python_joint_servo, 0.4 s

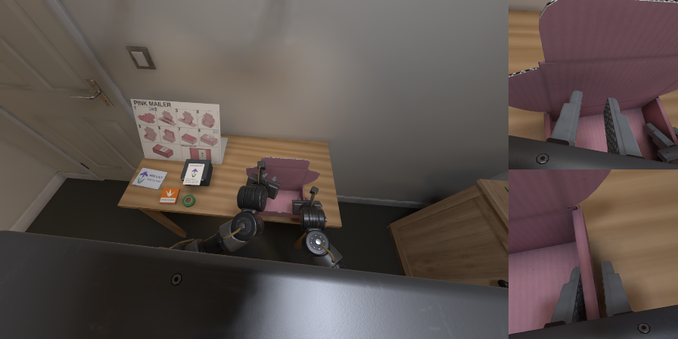R joints -4 12 -39 100 37 -52 2, 463 -177 806, 67 -4 -74, 2 -100 8, 20. L joints 8 -1 -56 108 52 -60 -18, 482 -17 943, 73 -25 -63, -32 -95 0, 26. Torso joints 876. Base. Head 6 57. Camera 116 9 1559, 54 6 -84, 10 -99 0
right.servo_j([-0.069, 0.207, -0.677, 1.749, 0.647, -0.908, 0.027])
right.gripper.move(0.020)
left.servo_j([0.135, -0.013, -0.986, 1.879, 0.916, -1.042, -0.310])
left.gripper.move(0.026)
torso.move(0.876)
base.move(0.000, 0.000, 0.000)
head.move(0.103, 0.995)

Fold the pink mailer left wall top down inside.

right.servo_j([-0.073, 0.207, -0.677, 1.714, 0.631, -0.855, 0.051])
left.servo_j([0.224, -0.056, -0.721, 1.634, 0.378, -0.964, 0.003])
head.move(0.100, 0.994)
